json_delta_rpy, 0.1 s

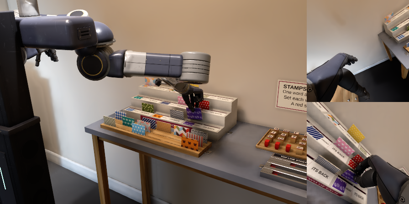R 544 -349 109, 15 -16 -97, 98 -14 17, 0, tips 15 40 124, 24 54 126, 7 55 125, -10 41 61, -22 40 55. L 372 349 320, 0 0 -100, -100 0 0, 96, tips 15 12 123, 21 -106 124, 4 -106 125, -13 -107 122, -28 -104 102. Base. Camera -626 -808 589, 82 47 -33, 48 -88 -5

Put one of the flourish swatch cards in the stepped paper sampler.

{"right": {"position": {"x": -1.4, "y": 0.6, "z": -4.9}, "rotation": {"roll": -0.1, "pitch": -1.4, "yaw": -0.5}}}
